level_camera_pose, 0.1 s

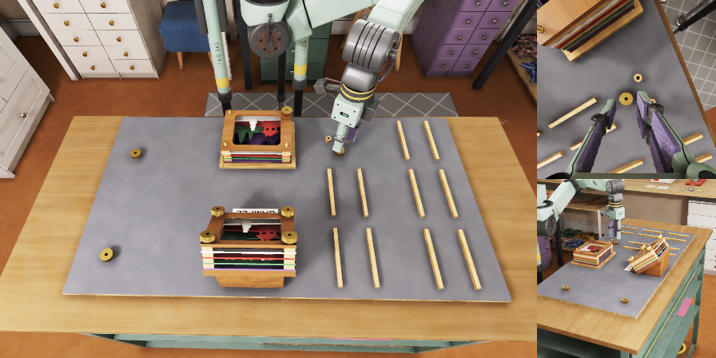R 160 582 469, 0 100 1, 53 -1 85, 32. Base. Camera 1508, -2 85 53, 100 2 0
R540645367500600501553499585032 B500500500

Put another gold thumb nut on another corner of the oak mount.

R540646367500600501554499584032
